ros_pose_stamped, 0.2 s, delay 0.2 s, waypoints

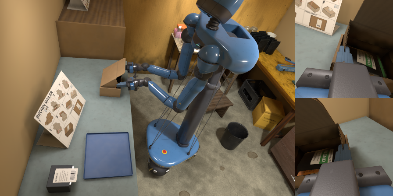R 572 -253 918, 98 -3 -18, -4 -100 -6, 2. L 569 -36 915, 98 7 -19, 8 -99 7, 2. Base. Camera 582 1184 1983, -15 -71 -69, -99 6 16
right_pose: {position: {x: 0.5724, y: -0.2534, z: 0.9177}, orientation: {x: -0.767, y: 0.034, z: -0.640, w: 0.010}}
right_gripper: {position: 0.0018}
left_pose: {position: {x: 0.5692, y: -0.0357, z: 0.9153}, orientation: {x: 0.770, y: 0.055, z: 0.635, w: 0.002}}
left_gripper: {position: 0.0018}
base: {forward: 0.0000, left: 0.0000, turn_left: 0.000}

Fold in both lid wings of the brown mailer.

right_pose: {position: {x: 0.5709, y: -0.2545, z: 0.9134}, orientation: {x: -0.769, y: 0.033, z: -0.638, w: 0.012}}
right_gripper: {position: 0.0004}
left_pose: {position: {x: 0.5687, y: -0.0370, z: 0.9134}, orientation: {x: 0.764, y: 0.050, z: 0.643, w: 0.002}}
left_gripper: {position: 0.0000}
base: {forward: -0.0001, left: 0.0001, turn_left: 0.000}
